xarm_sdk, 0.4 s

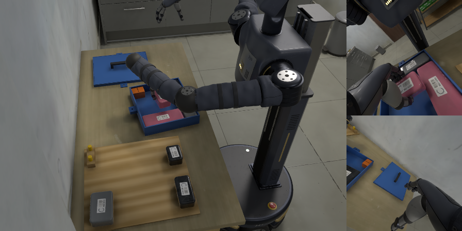R 344 -492 263, 0 0 -100, 100 0 0, 96, tips 15 -12 123, 21 106 124, 4 106 125, -13 107 122, -28 104 102. L 451 -99 105, 0 0 -100, 98 22 0, 51, tips 16 -13 124, 21 -78 125, 4 -78 125, -13 -78 121, -27 -74 110. Base. Camera 595 1012 1040, -13 -72 -69, -98 17 0
right.set_servo_cartesian([344.4, -491.8, 263.0, -179.9, 0.0, 89.9])
right.set_gripper_position(850)
right.move_thumb(15.0, -12.0, 123.1)
right.move_index(21.1, 105.7, 124.2)
right.move_middle(4.0, 106.3, 125.3)
right.move_ring(-12.5, 106.7, 121.6)
right.move_little(-28.1, 104.4, 102.2)
left.set_servo_cartesian([450.7, -99.2, 105.4, -179.7, 0.0, 102.7])
left.set_gripper_position(450)
left.move_thumb(15.7, -12.7, 124.2)
left.move_index(20.9, -78.5, 125.4)
left.move_middle(4.0, -78.5, 125.1)
left.move_ring(-12.6, -78.5, 121.4)
left.move_little(-27.5, -73.5, 109.6)
base.move(0.0, 0.0, 0.0)

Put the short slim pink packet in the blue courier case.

right.set_servo_cartesian([344.4, -491.2, 263.3, -180.0, 0.0, 89.9])
right.move_thumb(14.9, -12.0, 123.1)
left.set_servo_cartesian([440.5, -114.7, 99.6, -179.9, 0.1, 97.4])
left.set_gripper_position(317)
left.move_thumb(14.7, -42.7, 118.2)
left.move_index(20.3, -60.9, 122.5)
left.move_middle(3.7, -68.5, 123.1)
left.move_ring(-12.4, -74.9, 121.0)
left.move_little(-27.4, -73.4, 109.6)
